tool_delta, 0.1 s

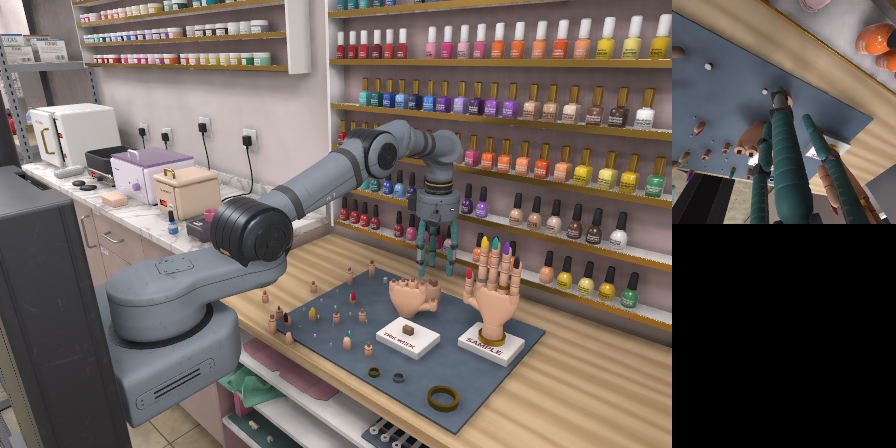R 233 522 1038, 0 100 0, 89 0 45, 62. Base. Camera 620, -1 36 93, 100 2 0

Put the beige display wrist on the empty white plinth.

R500500514500500501500 B500500500
